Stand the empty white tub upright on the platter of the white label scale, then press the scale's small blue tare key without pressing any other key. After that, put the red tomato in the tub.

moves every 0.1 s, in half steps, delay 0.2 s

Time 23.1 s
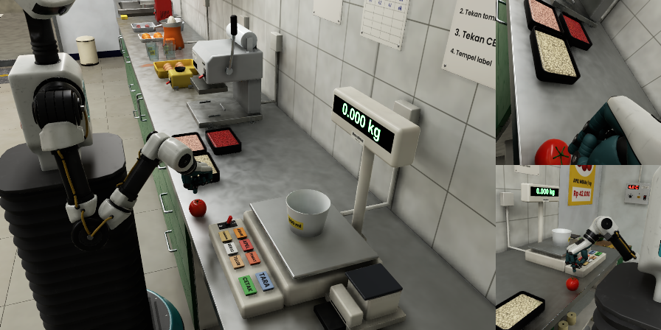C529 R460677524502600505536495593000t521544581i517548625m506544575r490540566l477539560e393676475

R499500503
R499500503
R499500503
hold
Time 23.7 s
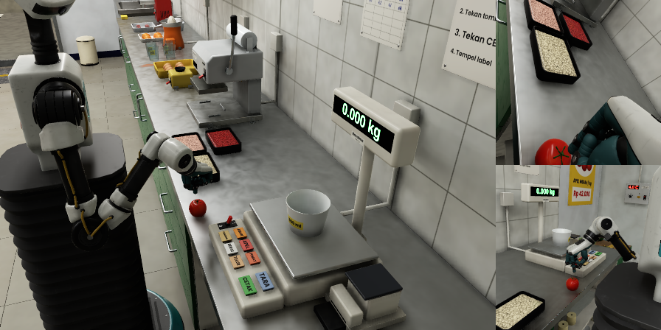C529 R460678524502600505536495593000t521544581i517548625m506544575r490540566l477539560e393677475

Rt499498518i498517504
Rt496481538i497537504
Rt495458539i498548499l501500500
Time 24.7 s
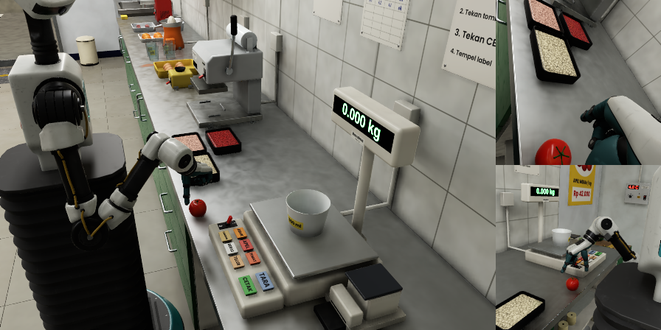C529 R460678524502600505536495593070t515488623i515603625m506544575r490540566l478539560e393677475

R503532505i500489501
R503546505t500508501i500493500
R503548505t500504500i500498500
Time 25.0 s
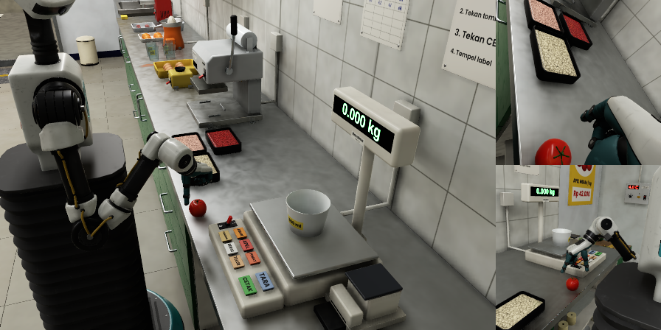C529 R460678524502600505536495593070t515488623i515602625m506544575r490540566l478539560e393677476

R501544506500500500500t500503500i500499500
R500536504t500503500
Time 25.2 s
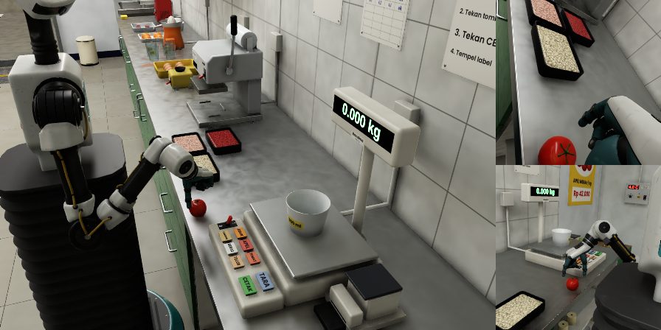C529 R461683525502600505536495593056t515497625i515592626m506544575r490540566l478539560e390677477

R500526504t500501500
R499520503t500505500i500495500m500500498r500501498l500500498
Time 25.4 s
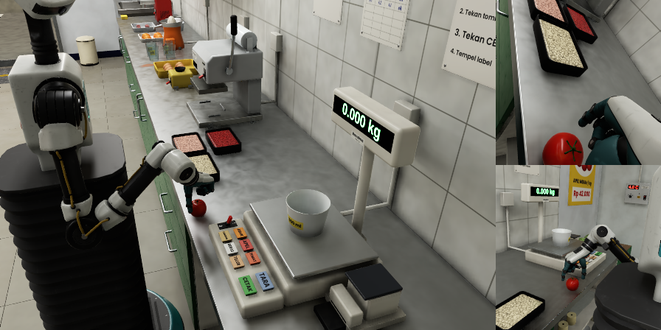C529 R461687525502600505536495593054t515499625i515592626m506544575r490540566l478539560e387678479

R499510503t500501500i500499500m500500499r500501500l501500500
R499504503t500505500i500495500m500500498r500500499l501500499
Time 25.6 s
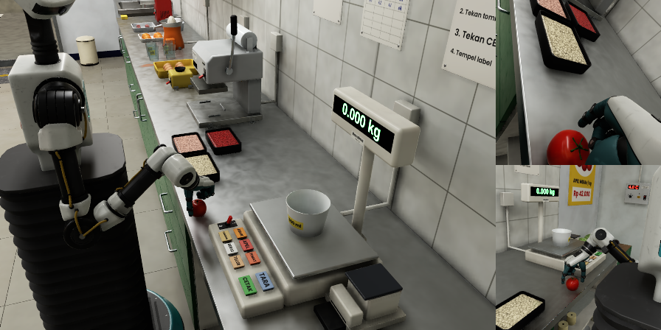C529 R461691525502600505536495593052t515501625i515591626m506544575r490540566l478539560e386678479

Rt500499500i500503500m500500501r500500501l500500501
R499498503
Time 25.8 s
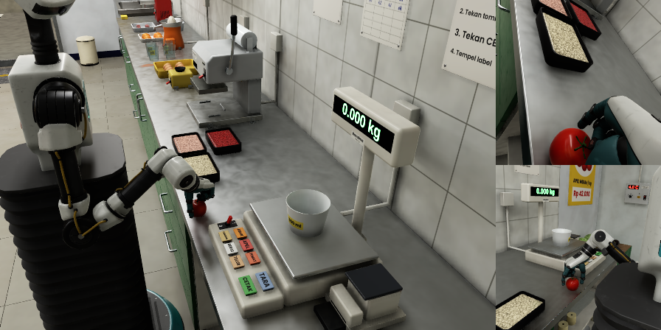C529 R461693525502600505536495593049t515503625i516589626m506544574r490540565l478539559e385678480

hold
hold
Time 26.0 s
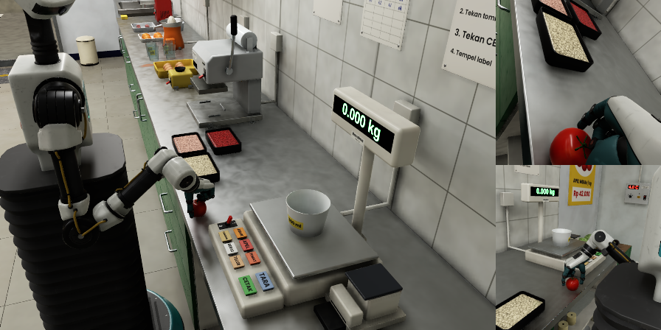C529 R461693525502600505536495593047t515504625i515588626m506544573r490540565l479539559e385678480

hold
hold
R501496502
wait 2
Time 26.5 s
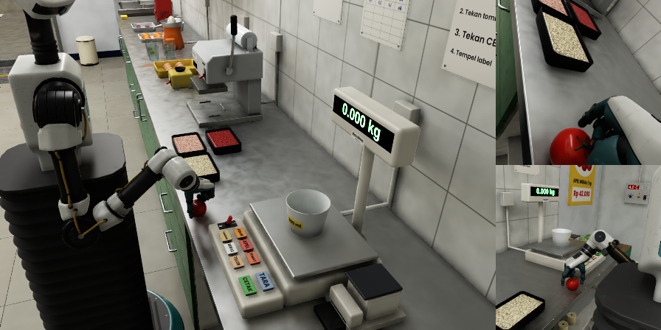C529 R461693525502600505536495593050t515502625i515591626m506544574r490541566l478539560e385678480

hold
Rt500510500i500490500
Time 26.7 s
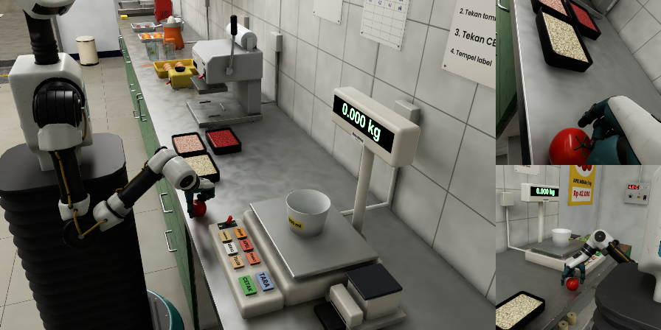C529 R461693525502600505536495593050t515502625i515591626m506544574r490541566l478539560e385678480

hold
Rt500509499i500491499
Rt500509499i500490499
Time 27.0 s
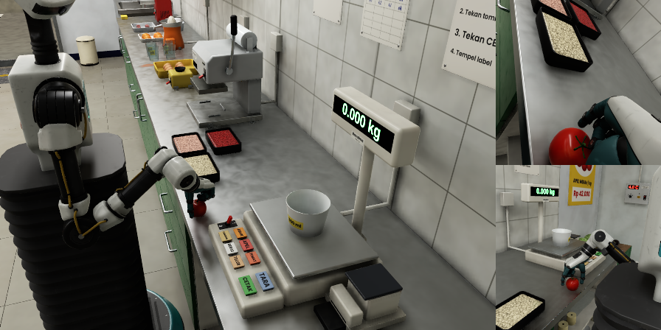C529 R461693525502600505536495593047t515504625i515589626m506544574r490541566l478539560e385678480

Rt500499500i500499500
Rt500503500i500495500m500500498r500500498l501500498
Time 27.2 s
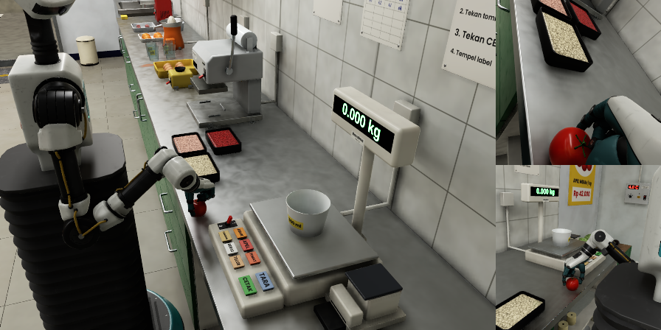C529 R461693525502600505536495593038t515510625i515583626m506544574r490541566l478539560e385678480

Rt500505500i500494500m500500497r500500497
Rt500509499i500492499m500500497l501500497
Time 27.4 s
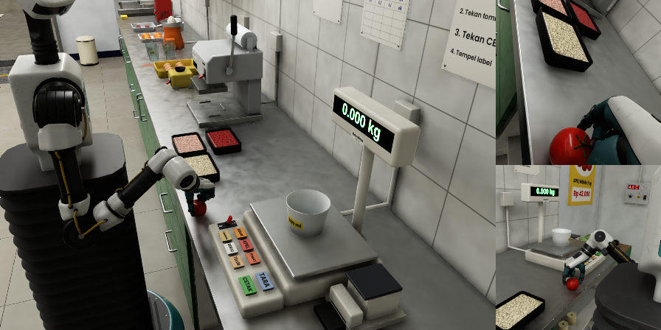C529 R461693525502600505536495593037t515511624i515581625m506544574r490541566l478539560e385678480

R498498501i500492499m500500497r500500497
Rt501509499i501492499m500500497r500500497l501500497
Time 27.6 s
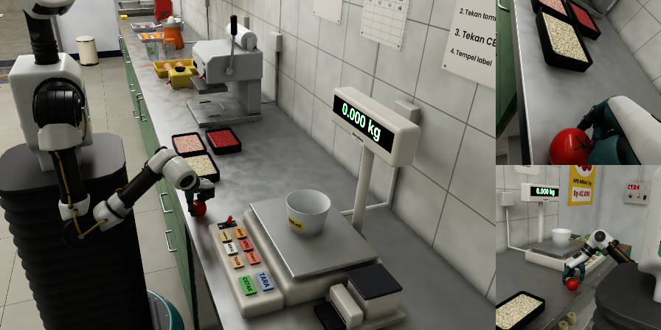C529 R461693525502600505536495593037t515511624i515581626m506544573r490541565l479539559e385678480

Rm501500497r500500497
Rt500508500m501500497r500500497l500500498
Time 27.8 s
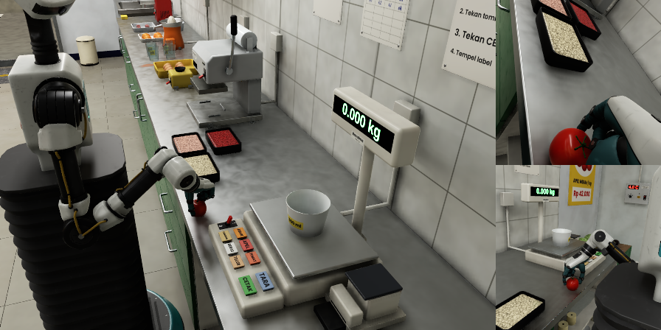C529 R461693525502600505536495593035t515512624i515580625m506544571r490540563l479539557e385678480

hold
R499494503m500500497r499501498l500501498
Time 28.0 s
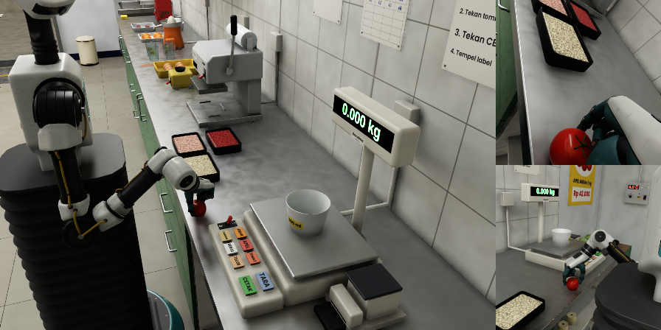C529 R461693525502600505536495593035t515512624i515579625m506544569r491540561l480539555e385678480

R499480503
R501462502
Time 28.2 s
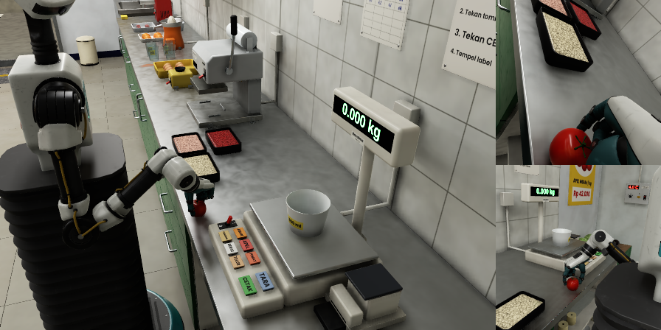C529 R461693525502600505536495593035t515512624i515579625m507544567r491540559l479539554e385678480

R508440498500502500500m500501498r500501498l500501499
R518426491500506500500
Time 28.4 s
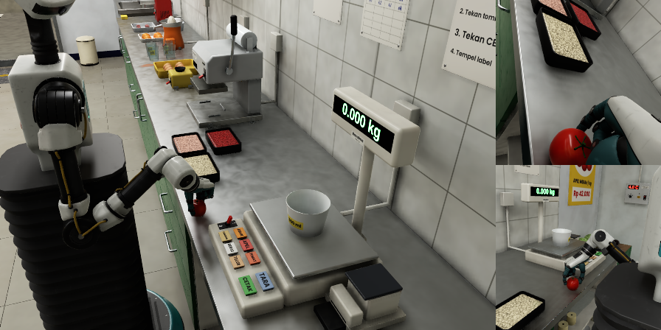C529 R461693525502600505536495593034t515512625i515579625m507544566r490541559l479540553e385678480

R538420481500512500500
R555422471500516500500
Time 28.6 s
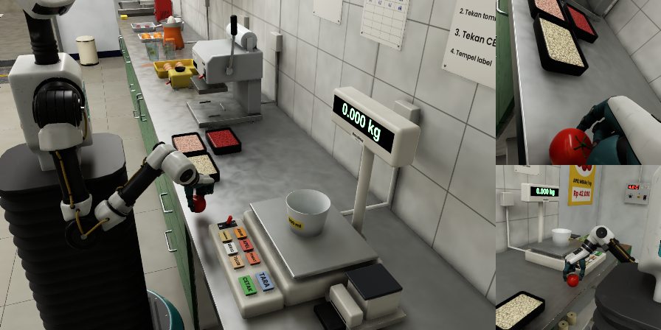C529 R462687525502600505537495593035t515512625i515579625m507544564r490541558l479540552e389678478

R570424464500520500500
R572430460500524500500
